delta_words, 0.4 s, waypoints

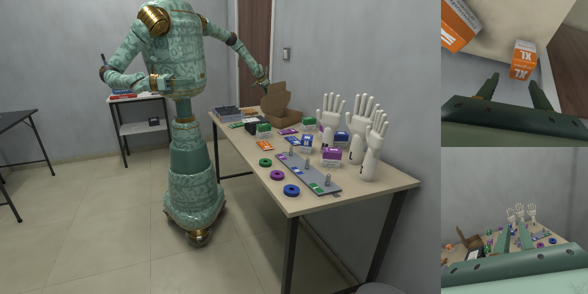R -121 148 935, 100 -1 -1, -1 -1 -100, 20. L 359 415 1832, 48 87 14, -29 1 96, 63. Base. Camera 525, -2 43 90, 100 5 0

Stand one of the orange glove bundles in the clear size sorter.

R right 0 L left 2 down 16 away 11 B500500500
